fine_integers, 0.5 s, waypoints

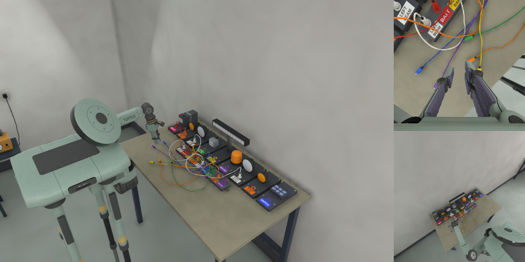R 592 268 141, 13 -16 -98, -79 -62 -1, 24. Base. Camera -176 -1238 1301, 49 68 -55, 80 -60 -1
59200,26802,14136,27373,-13316,2928,2373,0,0,0

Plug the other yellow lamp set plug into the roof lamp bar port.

52066,22792,5120,27326,-15390,-65,2373,-6,-6,0
